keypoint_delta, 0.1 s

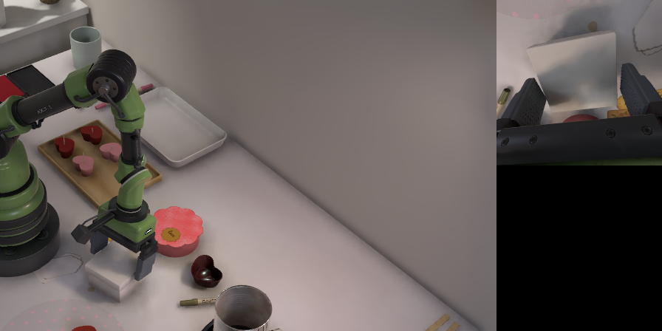R -141 1101 979, -11 98 -17, -83 0 55, 94. Camera 1157, 5 66 75, 100 -8 0

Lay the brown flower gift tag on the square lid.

R500482501500500499500501499
